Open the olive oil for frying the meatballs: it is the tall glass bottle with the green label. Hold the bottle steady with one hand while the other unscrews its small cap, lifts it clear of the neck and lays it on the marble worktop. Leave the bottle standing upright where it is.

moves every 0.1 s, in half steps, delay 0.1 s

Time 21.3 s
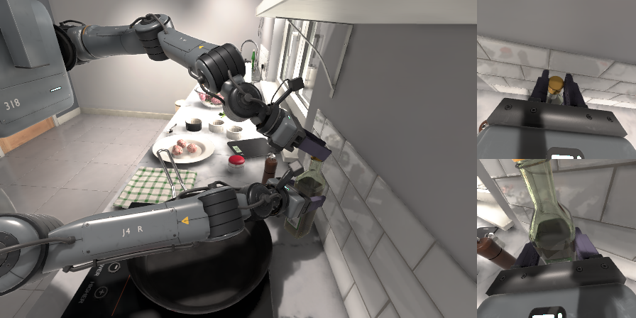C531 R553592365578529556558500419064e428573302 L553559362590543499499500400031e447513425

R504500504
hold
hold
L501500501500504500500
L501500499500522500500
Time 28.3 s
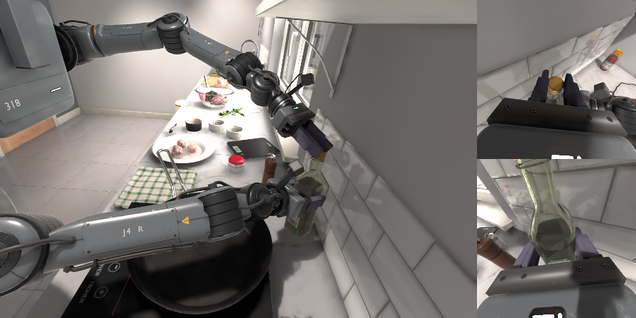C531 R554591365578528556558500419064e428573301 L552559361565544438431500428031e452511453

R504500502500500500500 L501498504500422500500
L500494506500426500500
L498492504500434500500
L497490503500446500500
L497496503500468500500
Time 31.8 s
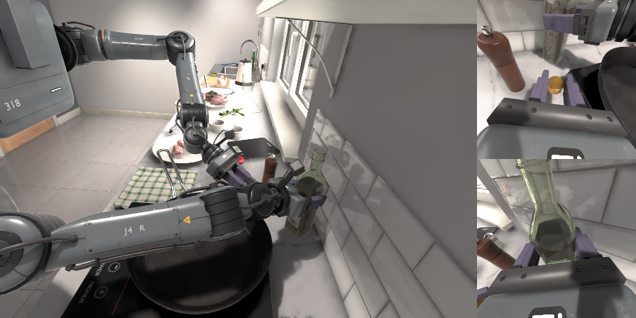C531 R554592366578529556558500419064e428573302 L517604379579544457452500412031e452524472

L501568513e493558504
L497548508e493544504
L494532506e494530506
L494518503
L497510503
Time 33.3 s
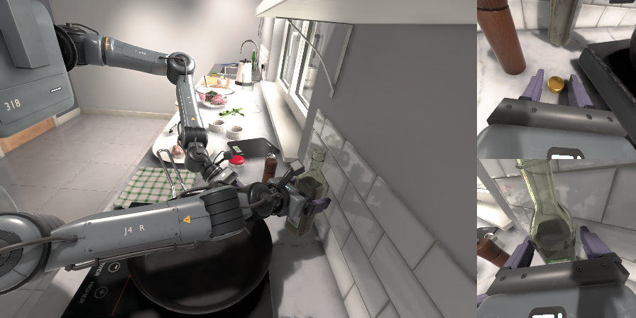C531 R554592366578529556558500419089e428573302 L517620381579544456452500413049e450541474

hold
R497498497 L500496500
R493496496 L500488500
R485490490 L500472500
R476480484 L499456501
R465470475 L497444503
R457464469e466508458 L493440504
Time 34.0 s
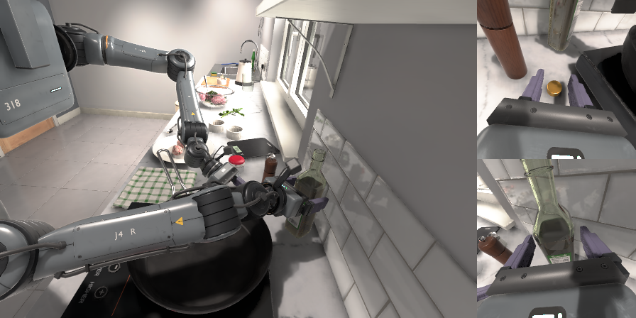C531 R551589363578529556558500419089e426573298 L517614382579544456451500413049e450538476

R451462466 L489442505
R448460466 L484452510
R453460468 L481466509
R460466472 L481480509
R468474478 L484488510
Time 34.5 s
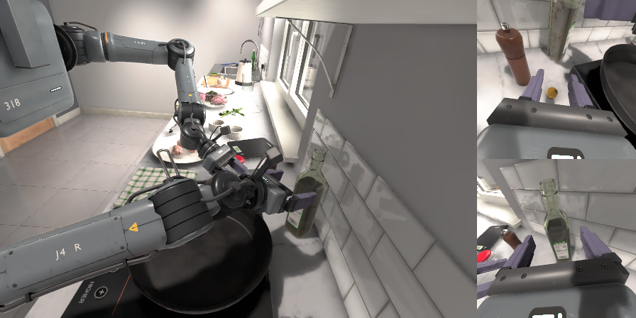C531 R538578354578529555558500418089e416574285 L513600384579544457452500413049e449530483

R479482487 L490494507
R490488493 L494500503
R497496497 L499500501
hold
hold
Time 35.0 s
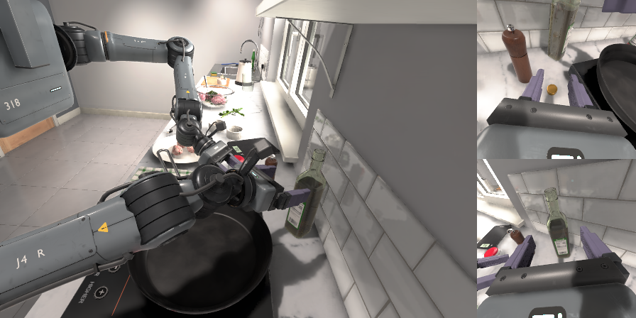C531 R533574350578529556558500419089e413573280 L511598385579544457452500413049e448529485

hold
hold
hold
hold
hold
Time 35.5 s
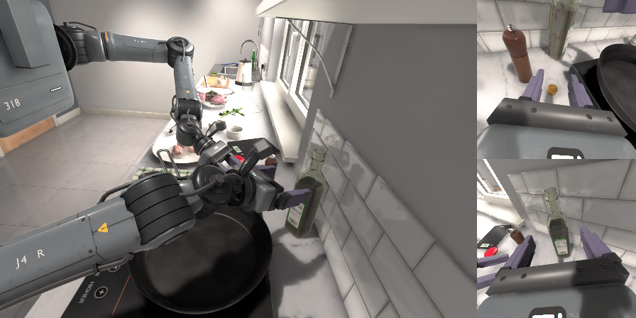C531 R533574350578529556558500419089e413573280 L511598385579544457452500413049e448529485

hold
hold
hold
hold
hold
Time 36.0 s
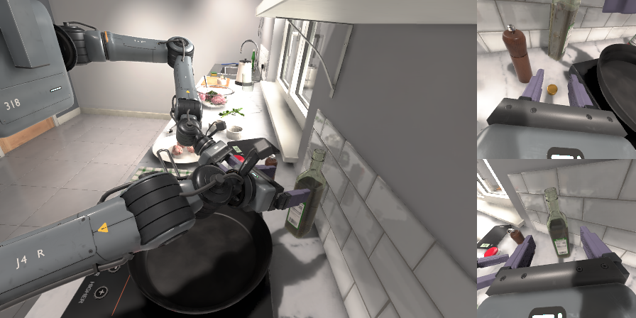C531 R533574350578529556558500419089e413573280 L511598385579544457452500413049e448529485

done
